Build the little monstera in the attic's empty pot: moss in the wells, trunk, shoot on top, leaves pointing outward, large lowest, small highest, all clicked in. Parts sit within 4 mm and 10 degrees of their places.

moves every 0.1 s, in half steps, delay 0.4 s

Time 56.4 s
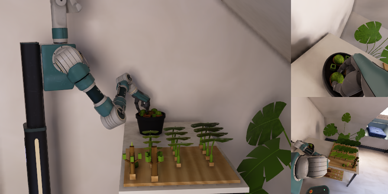C511 R496617765498597526600500509015t517527624i515568626m507545563r490543556l478542551e461605674

R498460499m500498507r500499503l500499503
R496448499500498500500m500498507r500498507l501498505
R496446494498494499500m500500506l500500504
R492452480496486499500t500496501i500503500m499501504r500500504l500500502e528482493
R486462467492476499500m499501503r500500502l500500502e540478472
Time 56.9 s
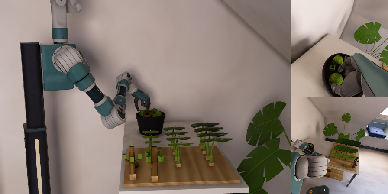C511 R496614765498597526600500509023t516521624i515574626m507544565r490542558l478541552e461605675

R485474454488468498500r500500502e537480456
R484480450488464498500m500500501e529486451
R484488445488462498500l501500501
R485496443486462497500r500499501
R487506438486462497500
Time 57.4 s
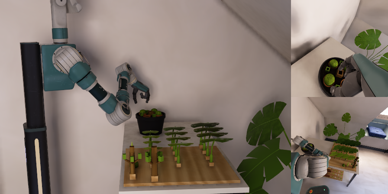C511 R494602760496598521598500522032t516514625i515578626m506543573r490541564l478540557e467601674

R489518430485464499500l500499501
R491534420482468496500
R493550414481470493500
R494560411481478489500
R495564409480484484500
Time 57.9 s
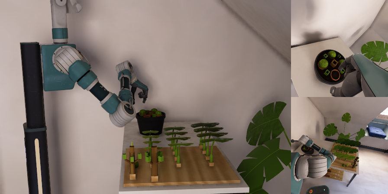C511 R490601742493600506583502555032t516514625i515579626m506543574r490540566l479540559e473598655

R494566411480492480500
R492566410479498477500
R488564410477502475500
R486558410476504472500
R486552410474508471500e465482438
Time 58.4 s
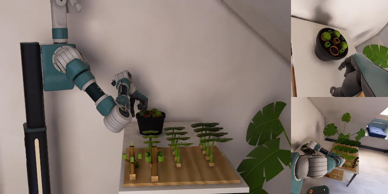C511 R490614720504599490572504569032t516514625i515579626m506543574r490540566l478539559e469597634

R485544412474510471500
R484538415472512473500
R482532417471512474500
R483526417470514476500
R484520415472516479500
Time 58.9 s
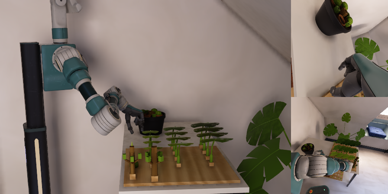C511 R488630693528590467576500565032t516514625i515579626m506543574r490540566l478539559e457592610

R485516412470518483500
R488514406473520486500e486478469
R490510398482524491500e488460457
R494504395494526498500e488442446
R495500392505524504500e489416432
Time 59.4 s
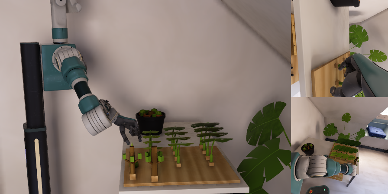C511 R485635669538572442584499554032t516514625i515579626m506543574r490540566l478539559e450590602

R499496393514520507500e493386427
R500490400520512509500
R501484415524504509500
R500484436523500508500
R499486455517496506500
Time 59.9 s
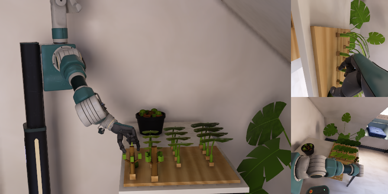C511 R483636641526570433593500536032t516514625i515579626m506543574r490540566l478539559e447572587

R497492478
R498498493
hold
R499500502499500502500
R499500502
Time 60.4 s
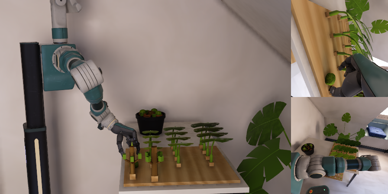C511 R484633626522581445593500537032t516514625i515579626m506543574r490540566l478539559e447543579

R499500502500500500500
R500504500
R502514494
R506526489501500498500
R509532486
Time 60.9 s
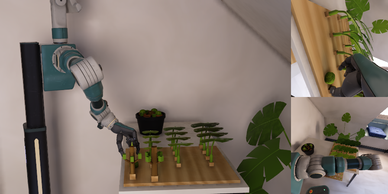C511 R483632626521581445593501537032t516514625i515579626m506543574r490540566l478539559e448540579

R509532486501500498500
R509528488
R506524489501498498500
R504514495
hold
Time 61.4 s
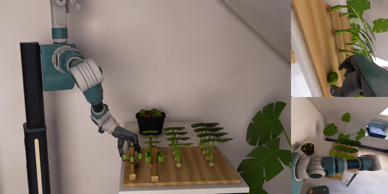C511 R485638623522581446593500537032t516514625i515579626m506543574r490540566l478539559e447543579

hold
Rt500503500i500497500
Rt500505500i500495500
Ri500495500
Rt499505500i499495500
Rt499505500i499495500
Rt500505500i500494500
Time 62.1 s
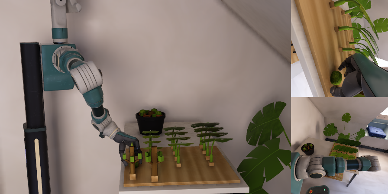C511 R486641622523581446593499538030t516515625i515577626m506543574r490540566l478539559e447544579

Rt500506500i500494500
Rt500504499i500496499
Rt500508498i501492498m500500498r500501498l501501498
Rt501509498i502490498m500500497r500500497
Rt501510498i501490498m500500497r500500497l501500497
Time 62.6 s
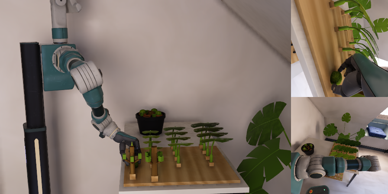C511 R486641622523581446593499538021t515522625i515571626m506543574r490540566l478539559e447544579

Rm500500497r500500497l500500498
Rt501510498m500500497r500500497l500500498
Rm500500497r500500497l500500498
R499498502
R499494502m500500497r500500497l500501498
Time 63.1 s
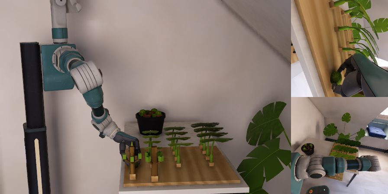C511 R486641622523581446593499538018t515523625i515569625m506543571r490540563l479539557e447544579

R499490502
R499488502m500500497r500501497l500501498
R497486501498500499500
R496482505493498495500
R494482511486492493500m500501499r500501499l500501499
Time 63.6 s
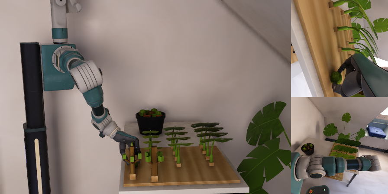C511 R486640622523581446593499538017t515524624i515568625m506543566r490540559l478540553e447543579

R490490516480488491500
R487496519478486490500
R484502522474484489500m500501499r499502499
R485504524473484486500
R484504526474482484500
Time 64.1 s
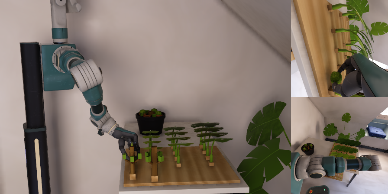C511 R486636623528576442591498541016t515525624i515568625m506544564r490541557l478541552e447542579

R483504528476482485500
R484504532478482485500
R484502539478480485500
R481498546478478484500
R479494558479476482500
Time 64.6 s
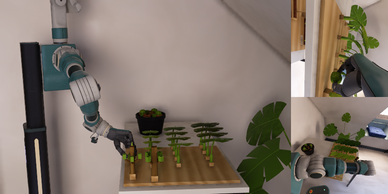C511 R482635629547556432583498555016t515525624i515568625m506545563r490543556l478542551e444559581

R480490578483474483500e490560526
R481486593486472486500e495562532
R483484605489472490500e495562537
R486484608494476493500e495564543
R492486610499480497500e499562549
